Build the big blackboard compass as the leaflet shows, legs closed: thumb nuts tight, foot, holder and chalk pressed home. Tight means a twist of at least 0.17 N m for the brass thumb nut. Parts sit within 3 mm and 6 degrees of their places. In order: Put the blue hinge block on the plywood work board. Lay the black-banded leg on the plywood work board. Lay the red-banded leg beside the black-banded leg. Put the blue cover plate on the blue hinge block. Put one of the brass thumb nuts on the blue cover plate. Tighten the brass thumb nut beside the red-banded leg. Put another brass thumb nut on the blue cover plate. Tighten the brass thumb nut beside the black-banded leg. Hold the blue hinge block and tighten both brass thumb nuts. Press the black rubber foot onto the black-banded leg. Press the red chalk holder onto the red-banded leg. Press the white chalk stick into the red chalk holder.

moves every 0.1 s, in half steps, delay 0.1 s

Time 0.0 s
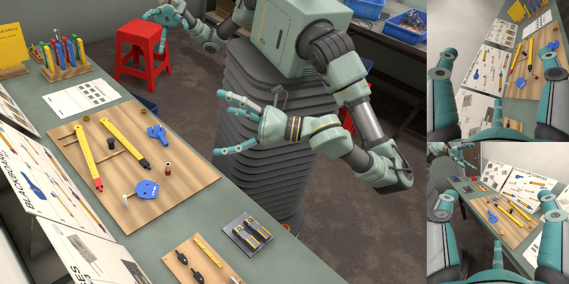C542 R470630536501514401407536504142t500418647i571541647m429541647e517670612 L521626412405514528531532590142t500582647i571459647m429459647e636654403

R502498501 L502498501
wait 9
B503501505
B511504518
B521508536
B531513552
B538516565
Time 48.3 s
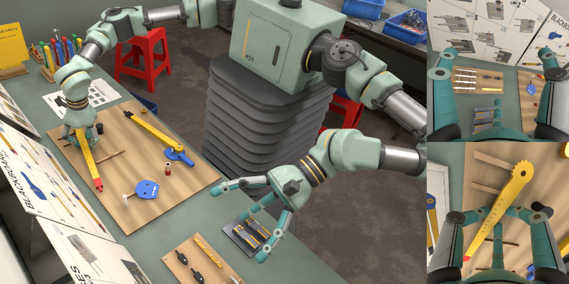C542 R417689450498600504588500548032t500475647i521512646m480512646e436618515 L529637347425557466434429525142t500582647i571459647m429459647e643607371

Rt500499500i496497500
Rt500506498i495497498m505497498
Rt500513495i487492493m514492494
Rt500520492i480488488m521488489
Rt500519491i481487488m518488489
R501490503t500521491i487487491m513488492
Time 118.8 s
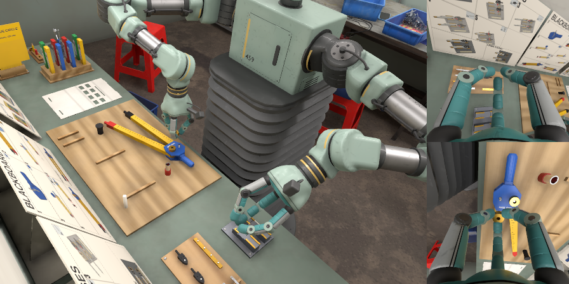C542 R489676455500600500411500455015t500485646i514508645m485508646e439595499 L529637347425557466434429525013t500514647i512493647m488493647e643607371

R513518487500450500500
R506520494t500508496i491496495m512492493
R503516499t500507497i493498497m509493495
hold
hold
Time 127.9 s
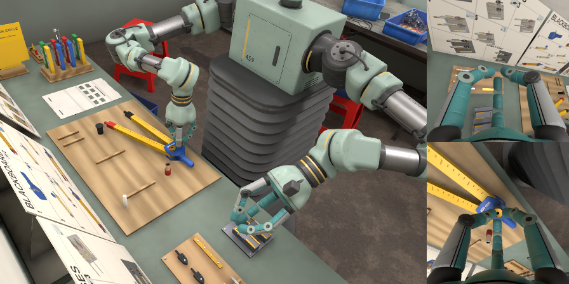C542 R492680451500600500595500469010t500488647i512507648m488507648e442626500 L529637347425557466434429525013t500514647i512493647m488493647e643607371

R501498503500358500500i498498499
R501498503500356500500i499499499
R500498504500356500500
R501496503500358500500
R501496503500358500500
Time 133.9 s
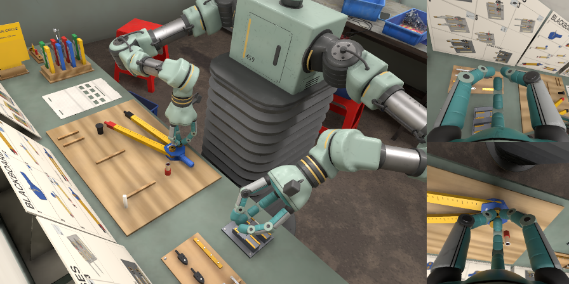C542 R492681451500600499548500412006t500489647i510506647m490505646e444634501 L529637347425557466434429525013t500514647i512493647m488493647e643607371

R499492502501498498500
R499492502500462500500
R499494502500416500500m491501504
R501496503500378500500m505500499
R501496503500360500500m509500497
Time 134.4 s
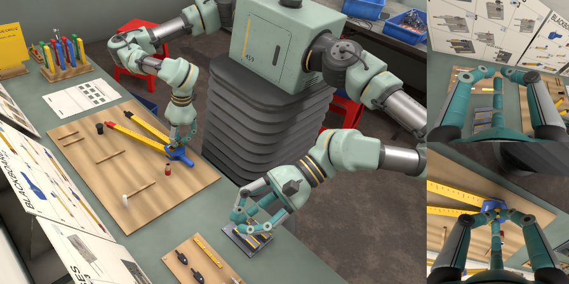C542 R492680451500600500576500435012t500489646i510506647m481506650e443629501 L529637347425557466434429525013t500514647i512493647m488493647e643607371

R501496503500356500500
R500496504500356500500m505500498
R499498502500356500500
R499498502500356500500
R501498503500354500500
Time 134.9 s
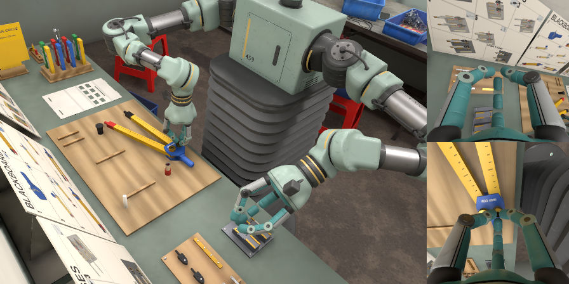C542 R492680451500600500597500523007t500489646i510506647m490506647e441620499 L529637347425557466434429525013t500514647i512493647m488493647e643607371

R501496503500354500500
R501496503500354500500
R501498503500356500500
R501498503500356500500
R501498503500356500500
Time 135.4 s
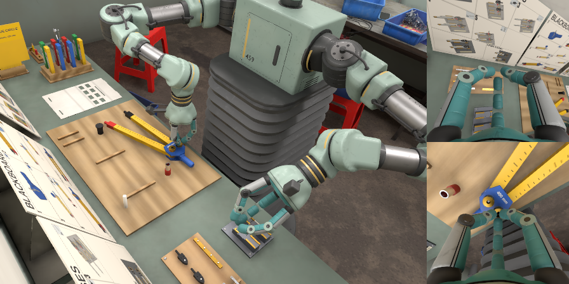C542 R492680451500600500529500596007t500489646i510506647m490506647e440608496 L529637347425557466434429525013t500514647i512493647m488493647e643607371

R501498503500356500500
R500498504500356500500
R501498503500354500500
R499496502500354500500
R499496502500354500500
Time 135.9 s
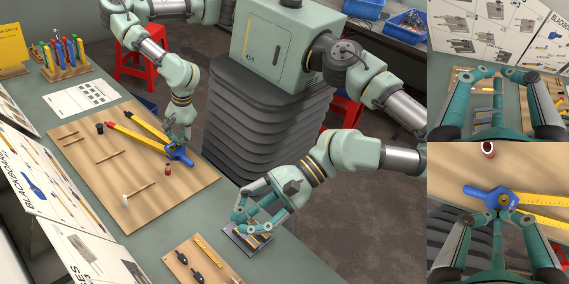C542 R492680451500600500432500573007t500489646i510506647m490506647e441598493 L529637347425557466434429525013t500514647i512493647m488493647e643607371

R501496503500356500500
R501498503500356500500
R501498503500356500500
R501498503500354500500
R501498503500354500500
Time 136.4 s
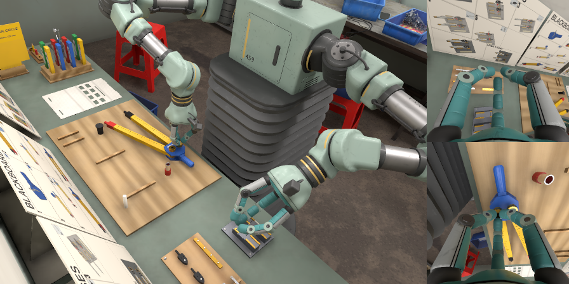C542 R492680451499600500405499468007t500489646i510506647m490506647e444586489 L529637347425557466434429525013t500514647i512493647m488493647e643607371

R501498503500354500500
R501498503500356500500e526452478
R500498504500356500500
R500498504500360500500
R500504504502396501500
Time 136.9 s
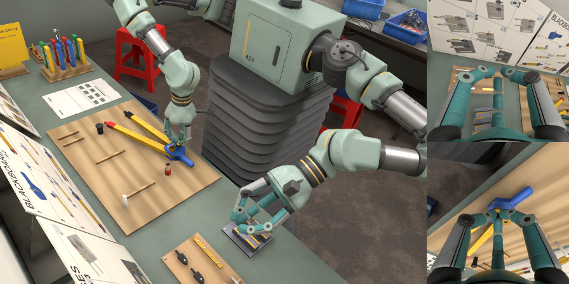C542 R492680451500600499479499402007t500489646i510506647m490506647e449576485 L529637347425557466434429525013t500514647i512493647m488493647e643607371

R500510504502446501500
R500512504500522500500
R500508504500582500500
R501506506499624497500
R501506506501640498500
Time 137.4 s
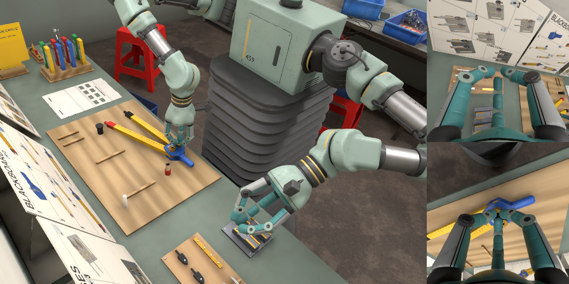C542 R492681451499600500479499402006t500489647i510506647m492506646e449576484 L529637347425557466434429525013t500514647i512493647m488493647e643607371

R501506506499646497500m498499501
R501506506501646498500
R504506505498646499500m497498502
R504506505500646500500
R502506504498646499500m496497502
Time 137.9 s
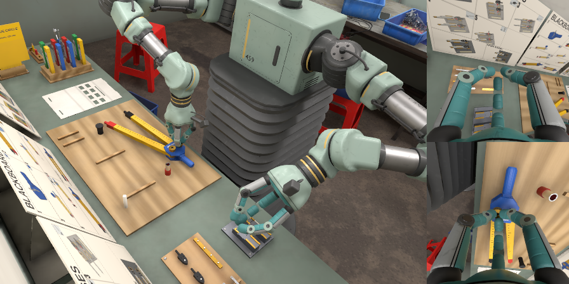C542 R492681451499600500403499477006t500489646i510506647m492507646e444588489 L529637347425557466434429525013t500514647i512493647m488493647e643607371

R502506504499646497500
R502506504498646499500
R502506504498646499500m495497502
R502506501498648499500
R502506501498648499500
